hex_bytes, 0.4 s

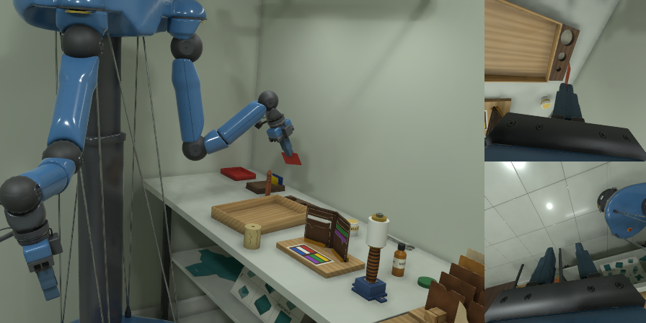R -376 557 1017, 20 97 14, -41 -4 91, 38. L 207 435 1942, 43 88 18, 63 -44 64, 0. Base. Camera 1464, 2 24 97, 100 -6 0

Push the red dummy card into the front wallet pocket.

80080080080080080097B41555876F8037EC750FFF800800800
